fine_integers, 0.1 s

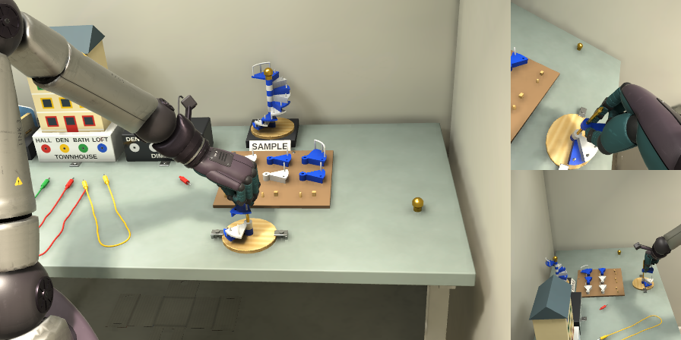R 522 108 891, 20 8 -98, 65 -76 7, 0, tips 16 36 124, 16 57 125, 7 44 67, -10 42 60, -22 41 54. Base. Camera -50 -759 1549, 50 71 -50, 79 -61 -8
52153,10767,89147,-29218,-10900,-3359,0,1569,3574,12356,1596,5711,12497,653,4365,6666,-996,4188,5954,-2173,4081,5412,0,0,0

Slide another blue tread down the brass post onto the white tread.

52096,10740,86969,-29210,-10901,-3378,0,1635,3958,12258,1627,5355,12377,648,4368,6682,-1007,4196,5891,-2137,4084,5425,-5,4,0
